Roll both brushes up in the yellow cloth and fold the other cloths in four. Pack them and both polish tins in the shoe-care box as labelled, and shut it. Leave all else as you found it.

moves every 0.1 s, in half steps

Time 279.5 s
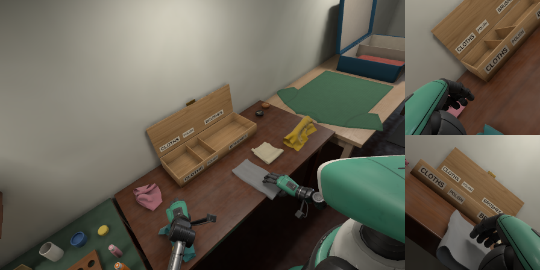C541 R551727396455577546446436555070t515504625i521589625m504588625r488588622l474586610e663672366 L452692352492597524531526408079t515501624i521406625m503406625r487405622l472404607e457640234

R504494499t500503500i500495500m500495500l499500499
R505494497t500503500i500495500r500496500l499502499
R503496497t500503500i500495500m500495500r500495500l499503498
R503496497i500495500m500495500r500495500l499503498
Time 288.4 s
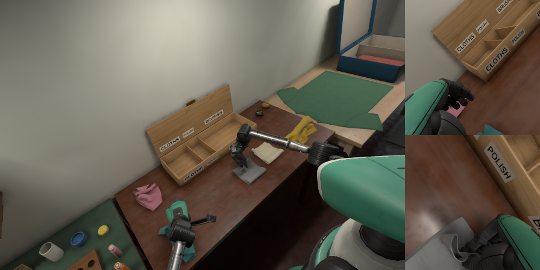C541 R524719428542586473427550547000t516540625i525551626m504549625r488546622l472588610e595667389 L452692352492597524531526408079t515501624i521406625m503406625r487405622l472404607e457640234

R500498500500494500500
hold
R500500500500500500500
hold
R500500500
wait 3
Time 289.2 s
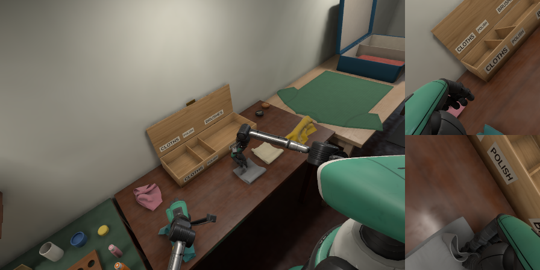C541 R524719428543586474426550545000t516540625i525551626m504549625r488546622l472588610e594667389 L452692352492597524531526408079t515501624i521406625m503406625r487405622l472404607e457640234

R500498502502506502500i494486494r500501500l500501500
R497498503502510502500t501517494i495490496m500497498r499503500l499492502
R497500503503516505500t500503498i497500499m500505500r499508500l500480502
R497500503503520505500t501501499i500503500m500503500r500506500l501472500
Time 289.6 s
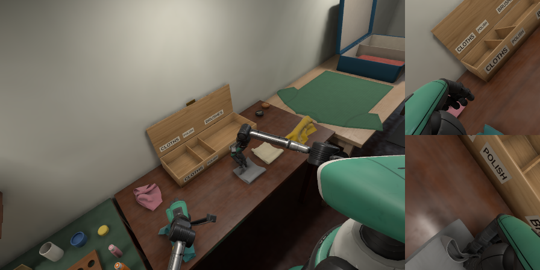C541 R523719428538588472429548552000t513539625i521552626m504553625r487551622l471574612e595667389 L452692352492597524531526408079t515501624i521406625m503406625r487405622l472404607e457640234

R497500505505522505500t502495499i499508499m500508499r500508500l502482498
R494500507505522507500t502500499i500505499m500503500r500502500l500490499
R492500506506520508500t502494500i500510497m500508500r500507500l500500499
R492500506506518508500t500497500i500504499m500502500r500504500l500500499
